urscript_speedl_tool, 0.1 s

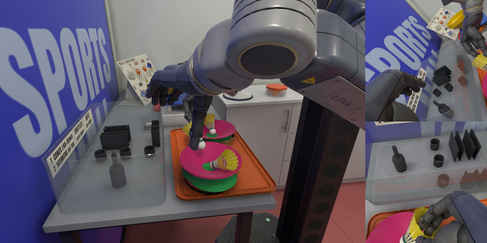R 40 275 610, 13 80 -58, -88 36 31, 2, tips 15 38 124, 24 57 126, 7 54 125, -10 40 63, -21 39 57. L -10 153 356, -25 93 29, 39 37 -84, 96, tips 15 12 123, 21 -106 124, 4 -106 125, -13 -107 122, -28 -104 102. Base. Camera 435, -1 40 91, 100 3 0

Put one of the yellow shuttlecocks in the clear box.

speedl(in_tool([0.128, 0.075, -0.192, -0.04, 0.53, -0.17]), a=5) # right
rq_move(255) # right
set_thumb([0.000, 0.000, 0.000]) # right
set_index([0.000, 0.000, 0.000]) # right
set_middle([0.000, 0.000, 0.000]) # right
set_ring([0.000, 0.000, 0.000]) # right
set_little([0.000, 0.000, 0.000]) # right
speedl(in_tool([0.000, 0.000, 0.000, 0.00, 0.00, 0.00]), a=5) # left
rq_move(0) # left
set_thumb([0.000, 0.000, 0.000]) # left
set_index([0.000, 0.000, 0.000]) # left
set_middle([0.000, 0.000, 0.000]) # left
set_ring([0.000, 0.000, 0.000]) # left
set_little([0.000, 0.000, 0.000]) # left
set_base([0.000, 0.000, 0.00])
